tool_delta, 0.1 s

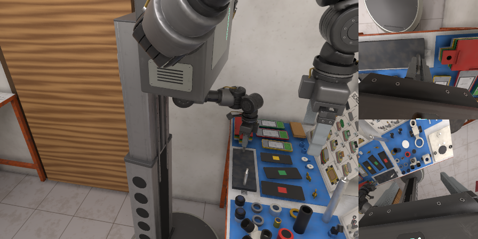R 274 295 431, 0 100 0, -34 0 -94, 110. L 309 711 946, 1 100 0, 46 0 89, 11. Base. Camera 775, 0 53 85, 100 -1 0

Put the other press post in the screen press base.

R500500500 L501499502500500508489 B500500500
